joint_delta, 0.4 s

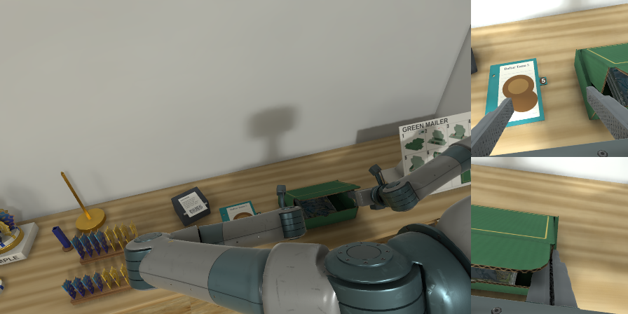R joints 70 31 -111 126 11 -89 108, 579 -116 881, 73 -1 -68, -1 -100 0, 2. L joints 57 51 -93 135 9 -82 92, 550 211 903, 71 -4 -70, -2 -100 3, 114. Torso joints 783. Base. Camera -53 408 1645, 79 -12 -60, -22 -97 -8

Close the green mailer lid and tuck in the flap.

R500499500500500500500498 L623550516380831749290500 B500500500
